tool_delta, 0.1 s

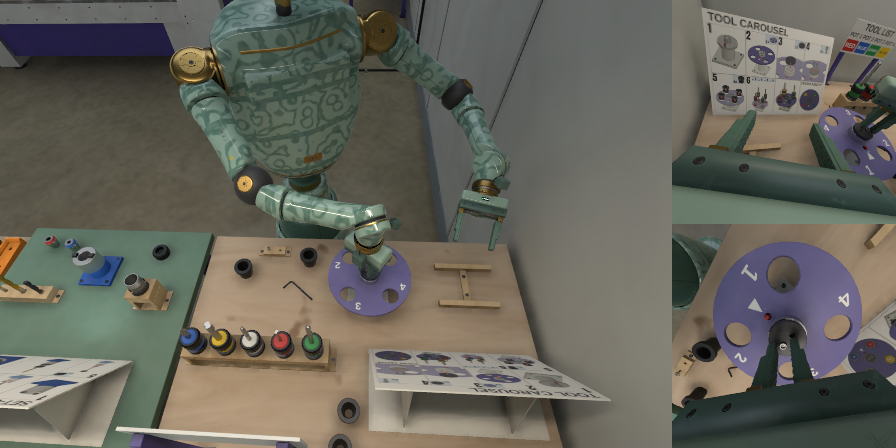R 55 820 453, 0 100 0, 77 0 -64, 18. L 323 743 484, -30 40 -87, -95 -1 33, 75. Base. Camera 971, -2 81 59, 100 3 0

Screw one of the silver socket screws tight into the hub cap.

R500500500500500500505 B500500500
